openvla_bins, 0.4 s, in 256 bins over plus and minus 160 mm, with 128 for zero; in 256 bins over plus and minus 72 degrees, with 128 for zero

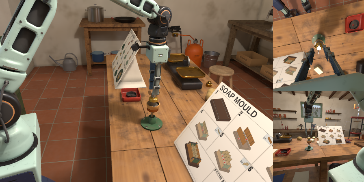R 72 -16 854, -2 88 48, -21 -47 86, 38. Camera 577, 3 -88 -47

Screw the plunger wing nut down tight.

124 130 112 128 123 126 2
